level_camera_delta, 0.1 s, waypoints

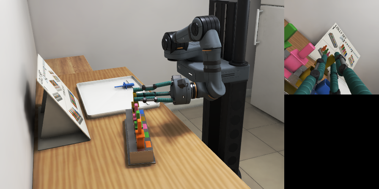R -37 413 1033, -100 0 -9, 0 -100 -3, 25. Base. Camera 568, -2 37 93, 100 4 0

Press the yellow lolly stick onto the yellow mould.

R500517499500500499475 B500500500
